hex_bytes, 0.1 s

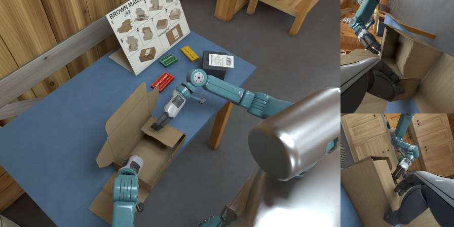R -15 914 591, -59 79 -13, -32 -39 -87, 55, tips 15 12 124, 21 81 126, 4 82 125. L -130 941 409, -47 84 27, -49 0 -87, 0, tips 15 -40 124, 21 -52 125, 4 -52 125. Base. Camera 1823, 3 82 57, 100 -3 0

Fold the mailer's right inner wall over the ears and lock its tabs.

7FD80980E8297F38036E8800800800800800800800800800800800800800800800FFF800800800800800800800800800800800800
